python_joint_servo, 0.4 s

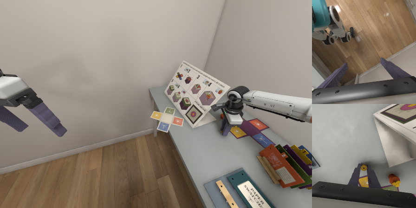R joints 90 39 -111 71 -92 76 -53, 554 -335 801, -1 -18 -98, 100 -5 0, 24. L joints 18 112 1 124 118 -93 32, 298 387 1048, 0 0 -100, 0 100 0, 128. Torso joints 338. Base. Camera 154 11 1315, 75 10 -65, 13 -99 0
right.servo_j([1.568, 0.675, -1.929, 1.243, -1.604, 1.331, -0.925])
right.gripper.move(0.024)
left.servo_j([0.309, 1.956, 0.012, 2.163, 2.064, -1.632, 0.551])
left.gripper.move(0.128)
torso.move(0.338)
base.move(0.000, 0.000, 0.000)

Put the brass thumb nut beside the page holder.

right.servo_j([1.647, 0.851, -1.938, 1.505, -1.637, 1.379, -0.848])
right.gripper.move(0.020)
